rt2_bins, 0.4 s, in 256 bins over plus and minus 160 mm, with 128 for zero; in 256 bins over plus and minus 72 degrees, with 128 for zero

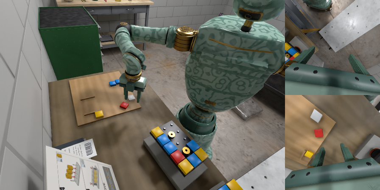R 403 -371 128, 0 1 -100, -13 99 1, 50. L 506 355 257, 0 0 -100, 0 100 0, 110. Base. Camera 882 -148 625, -70 -25 -67, -40 91 7

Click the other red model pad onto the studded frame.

0 107 86 94 129 128 113 138 128 128 128 128 128 128 0 128 128 128
